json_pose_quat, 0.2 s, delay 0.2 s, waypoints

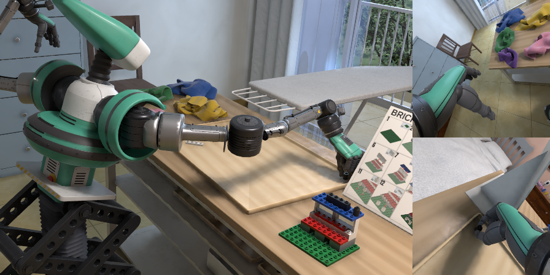R 663 -562 25, 0 1 -100, 13 -99 -1, 3, tips 15 33 124, 16 59 125, 7 44 68, -10 40 60, -21 40 55. L 196 471 289, -2 0 -100, -90 -43 2, 96, tips 15 12 123, 21 -106 124, 4 -106 125, -13 -107 122, -28 -104 102. Base. Camera -658 -1230 719, 66 65 -39, 72 -70 5
{"right": {"position": [0.663, -0.562, 0.025], "rotation": [0.004, -0.998, -0.065, -0.003], "gripper": 0.003, "thumb": [0.015, 0.033, 0.124], "index": [0.016, 0.059, 0.125], "middle": [0.007, 0.044, 0.068], "ring": [-0.010, 0.040, 0.060], "little": [-0.021, 0.040, 0.055]}, "left": {"position": [0.196, 0.471, 0.289], "rotation": [0.003, 0.844, -0.536, -0.010], "gripper": 0.096, "thumb": [0.015, 0.012, 0.123], "index": [0.021, -0.106, 0.124], "middle": [0.004, -0.106, 0.125], "ring": [-0.013, -0.107, 0.122], "little": [-0.028, -0.104, 0.102]}, "base": [0.000, 0.000, 0.000]}

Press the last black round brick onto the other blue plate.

{"right": {"position": [0.656, -0.549, 0.027], "gripper": 0.001, "thumb": [0.016, 0.046, 0.119], "index": [0.018, 0.046, 0.120], "middle": [0.007, 0.044, 0.064], "ring": [-0.010, 0.041, 0.057], "little": [-0.021, 0.041, 0.052]}, "left": {"position": [0.196, 0.470, 0.289]}}
